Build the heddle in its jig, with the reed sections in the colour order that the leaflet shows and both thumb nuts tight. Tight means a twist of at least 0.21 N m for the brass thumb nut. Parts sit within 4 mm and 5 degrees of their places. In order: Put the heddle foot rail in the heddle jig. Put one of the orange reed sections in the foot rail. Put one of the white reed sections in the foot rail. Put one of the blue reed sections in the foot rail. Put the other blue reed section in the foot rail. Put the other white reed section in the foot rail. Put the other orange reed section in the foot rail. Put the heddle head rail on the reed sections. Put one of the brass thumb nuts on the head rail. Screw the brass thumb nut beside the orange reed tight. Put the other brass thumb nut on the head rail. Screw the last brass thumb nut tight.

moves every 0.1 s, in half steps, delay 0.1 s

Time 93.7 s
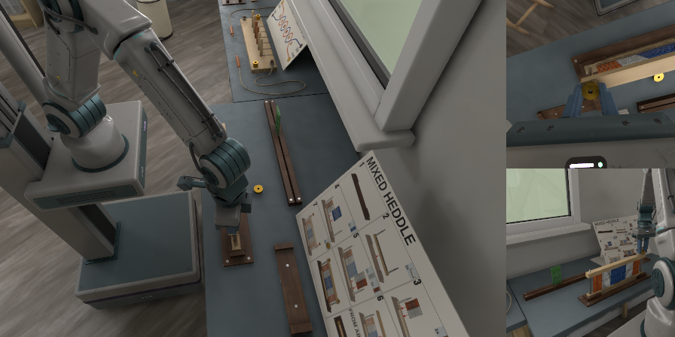C552 R486661333501600501519499598025e429552379

R500500504499624503500
R498500505499624503500
R498500505499624503500e524510537
R498500505499624503500
R499500507499624503500
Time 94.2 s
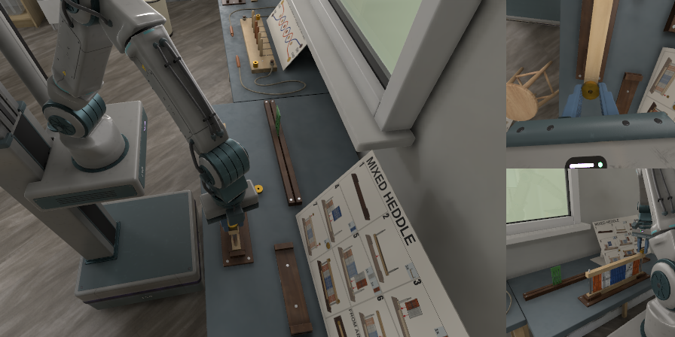C552 R486661333502600501597498525025e434554386

R500500504499624503500
R500500504499624503500
R500502504499624503500
R500500504499624503500
R500500504498624501500
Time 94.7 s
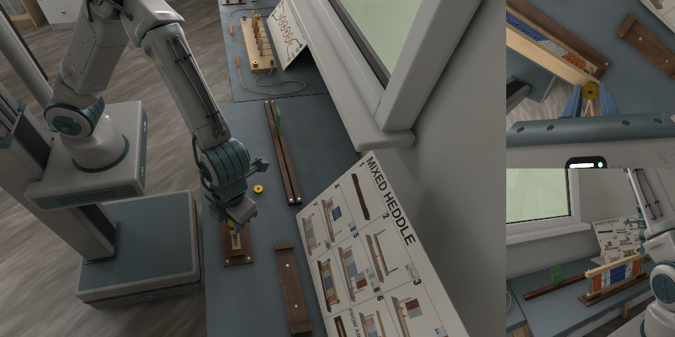C552 R486661333501600501573500432025e441558394

R499500503498626501500
R499500503500626500500
R498498501499624503500
R500498500499624503500
R500498500501594502500
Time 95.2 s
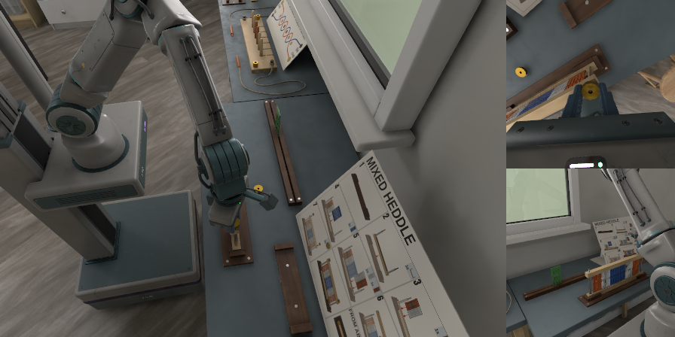C552 R486661334501600500469501405025e448564404

R499498498500544500500
hold
hold
R500498500499500503511
hold
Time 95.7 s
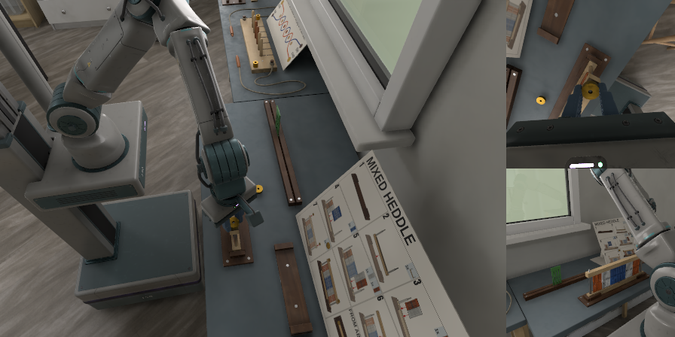C552 R486661334501600501426502433025e451567406

R500498500500500500500
hold
hold
R498502501500468500500
R498502501500420500500
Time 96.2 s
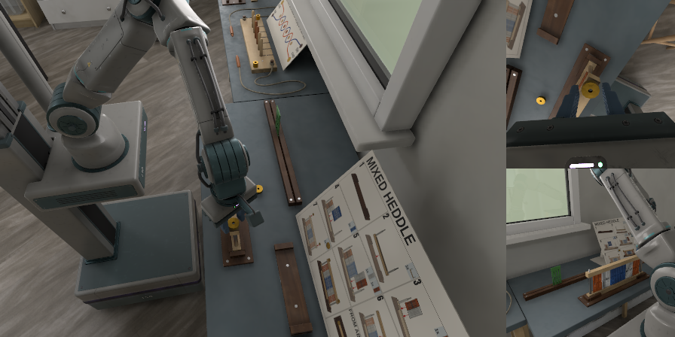C552 R486661334501600501425501433036e451567407

R499500498500388500500
R500498500500378500500
R500500500502376499500
R500500500502376499500
R500500500502376499500
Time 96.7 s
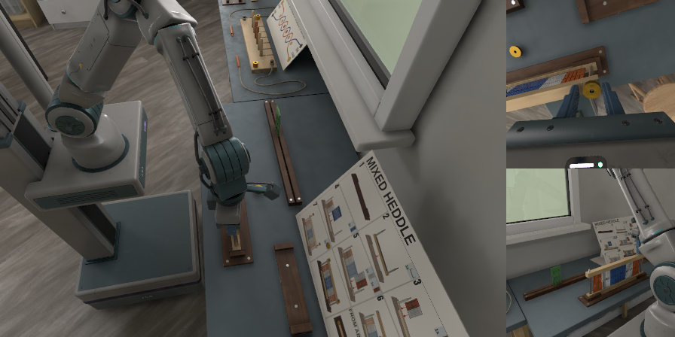C552 R486661334501600500497500400036e444560399

R501500502502376499500
R500500500502376499500
R499500498500376500500
R500500500500376500500
R501500502502376499500
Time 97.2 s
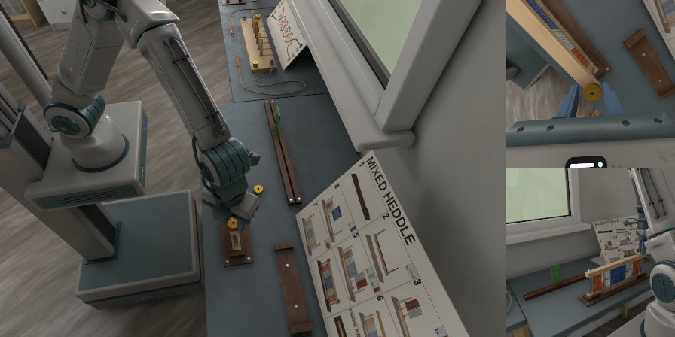C552 R486661334501600500593500464036e438556390

R500500500502376499500
R499500498502376499500
R500500500502376499500
R500500500502376499500
R500500500502376499500
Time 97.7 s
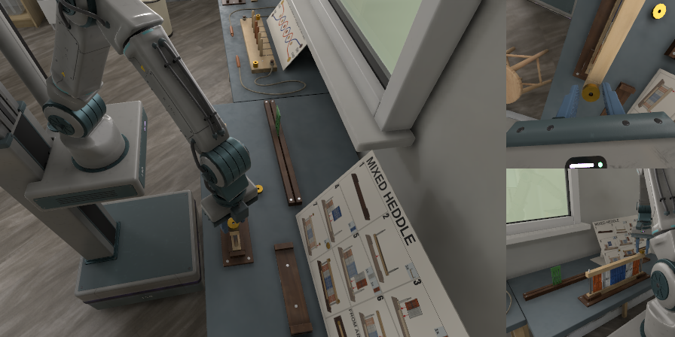C552 R486661334501600501580499560036e432553383

R500500500502376499500
R500500500500376500500
R500500500499376498500
R501500502502398499500
R500500500502434499464
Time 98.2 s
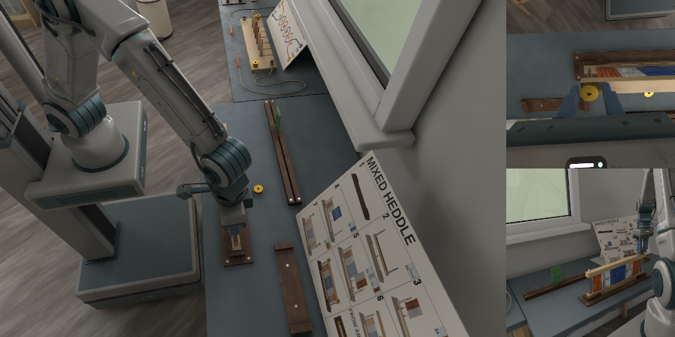C552 R486661334500600500470500595036e427552376

R500500500500468500500e500498500
R500500504500488500500
hold
R499500503
R499500503500530500500
